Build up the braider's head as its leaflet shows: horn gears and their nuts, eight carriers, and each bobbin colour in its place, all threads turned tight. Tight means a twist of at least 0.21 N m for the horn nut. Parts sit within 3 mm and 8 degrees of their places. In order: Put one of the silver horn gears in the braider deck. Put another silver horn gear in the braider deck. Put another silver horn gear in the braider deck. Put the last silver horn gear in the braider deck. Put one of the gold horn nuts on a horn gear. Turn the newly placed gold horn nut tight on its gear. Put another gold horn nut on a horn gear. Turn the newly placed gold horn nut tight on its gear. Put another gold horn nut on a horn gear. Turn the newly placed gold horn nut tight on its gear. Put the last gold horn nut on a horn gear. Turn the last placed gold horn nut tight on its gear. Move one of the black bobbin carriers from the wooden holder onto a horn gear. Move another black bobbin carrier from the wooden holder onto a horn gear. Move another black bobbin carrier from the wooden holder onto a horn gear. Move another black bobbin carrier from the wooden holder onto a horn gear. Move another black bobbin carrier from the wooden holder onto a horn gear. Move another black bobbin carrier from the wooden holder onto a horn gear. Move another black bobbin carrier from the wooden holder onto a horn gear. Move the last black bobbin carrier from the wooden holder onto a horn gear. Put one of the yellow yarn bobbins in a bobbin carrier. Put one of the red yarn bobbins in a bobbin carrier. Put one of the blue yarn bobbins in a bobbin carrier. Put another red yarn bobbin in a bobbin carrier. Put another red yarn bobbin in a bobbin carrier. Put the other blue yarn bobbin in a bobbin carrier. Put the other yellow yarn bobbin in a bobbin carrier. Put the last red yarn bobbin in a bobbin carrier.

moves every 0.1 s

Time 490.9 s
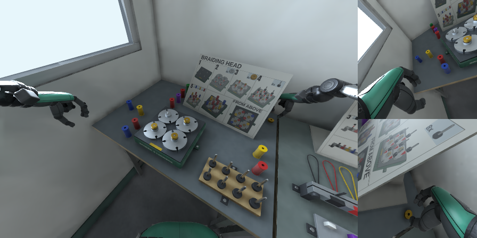C545 R622602366500600499481501598034t515522624i524571626m506571625r490540566l479539559e618533261 L403578334500600500471500404038t515480624i524427625m506427626r490460566l479461560e370529230 E501536

R500513502
hold
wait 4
R499499500
hold
hold
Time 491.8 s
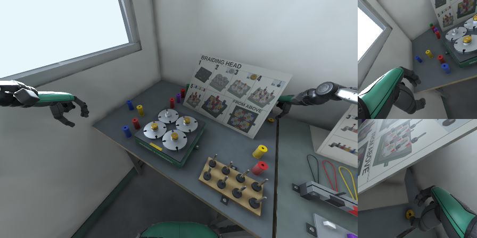C545 R622604367501600500480500598034t515522624i524571626m506571625r490540566l479539559e617534263 L403578334500600500471500404038t515480624i524427625m506427626r490460566l479461560e370529231 E501536

hold
R502502498
R505505496
R505512496
R503517499e498504504
R500520500e497504506
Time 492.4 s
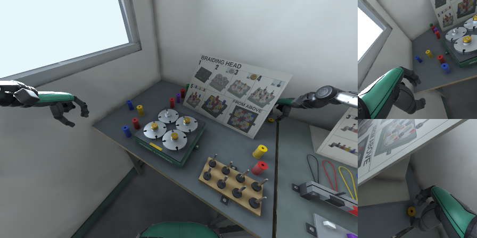C545 R623608365500600500480500598034t515522624i524571626m506571625r490540566l479539559e617536263 L403578334500600500471500404038t515480624i524427625m506427626r490460566l479461560e370529231 E501536

R500519500
R500513500
R500508500
R500502500
hold
